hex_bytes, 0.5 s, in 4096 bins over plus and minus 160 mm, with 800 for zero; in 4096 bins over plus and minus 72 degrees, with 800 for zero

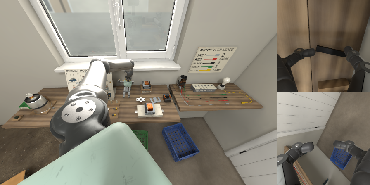R 641 535 -151, 63 76 14, -63 61 -49, 38, tips 0 -29 129, 23 103 129, 0 27 131, -23 103 129. L -122 645 721, -16 98 13, 0 -13 99, 61, tips 0 55 146, 23 -102 130, 0 -24 130, -23 -102 129. Base. Head 52 43. Camera 687, 0 69 73, 100 0 0

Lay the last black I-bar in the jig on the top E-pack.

800800800800800800B2E8008008008008008008008008008008008007A881F81A86D7C04E49F080077B7F08008008008008227FB800800800800800800800800
